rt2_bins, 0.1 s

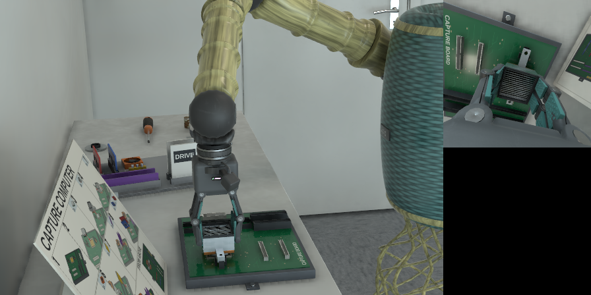R 645 329 66, 0 0 -100, 100 -1 0, 57. Camera 766 1522 626, -11 -94 -31, -99 12 -3

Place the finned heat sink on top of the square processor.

0 128 128 127 128 128 128 147
